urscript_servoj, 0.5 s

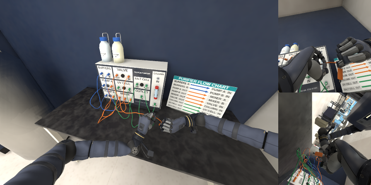R joints 72 55 -97 92 -11 53 -13, 511 -98 156, 52 83 -20, -85 52 -6, 0, tips 18 35 106, 19 56 108, 6 44 74, -10 40 66, -21 39 59. L joints 48 24 -93 94 -87 -63 144, 544 -70 176, 76 -64 -11, -22 -10 -97, 0, tips 18 -38 106, 19 -50 107, 7 -45 63, -10 -43 56, -22 -42 51. Torso joints 715. Base. Head 4 34. Camera 138 6 625, 82 6 -56, 7 -100 0
servoj([1.2560, 0.9538, -1.6856, 1.6114, -0.1920, 0.9325, -0.2268]) # right
rq_move(255) # right
set_thumb([0.018, 0.035, 0.106]) # right
set_index([0.019, 0.056, 0.108]) # right
set_middle([0.006, 0.044, 0.074]) # right
set_ring([-0.010, 0.040, 0.066]) # right
set_little([-0.021, 0.039, 0.059]) # right
servoj([0.8411, 0.4153, -1.6270, 1.6385, -1.5134, -1.1056, 2.5133]) # left
rq_move(255) # left
set_thumb([0.018, -0.038, 0.106]) # left
set_index([0.019, -0.050, 0.107]) # left
set_middle([0.007, -0.045, 0.063]) # left
set_ring([-0.010, -0.043, 0.056]) # left
set_little([-0.022, -0.042, 0.051]) # left
set_torso([0.715])
set_base([0.000, 0.000, 0.0000])
set_head([0.0686, 0.5999])

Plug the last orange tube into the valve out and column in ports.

rq_move(253) # right
set_thumb([0.019, 0.042, 0.103]) # right
set_index([0.021, 0.047, 0.104]) # right
set_middle([0.006, 0.044, 0.071]) # right
set_ring([-0.010, 0.040, 0.063]) # right
set_little([-0.021, 0.039, 0.057]) # right
set_thumb([0.019, -0.045, 0.102]) # left
set_index([0.021, -0.043, 0.103]) # left
set_ring([-0.010, -0.044, 0.056]) # left
set_little([-0.021, -0.041, 0.052]) # left
set_base([0.000, 0.000, 0.0004])
set_head([0.0659, 0.6019])
